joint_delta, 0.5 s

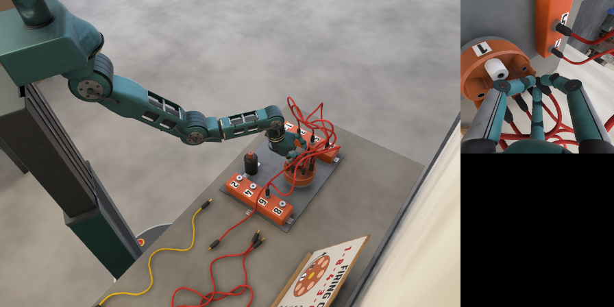R joints 13 36 57 -1 -85 1, 677 -143 142, 72 -19 -67, 66 -15 74, 12, tips 0 -12 152, 13 8 152, -13 8 152. Torso joints 814. Base. Camera 149 -841 1180, 20 61 -77, 91 -40 -8

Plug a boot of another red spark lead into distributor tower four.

R500509470500514501488t500500500i489496495m510494494 B500500500
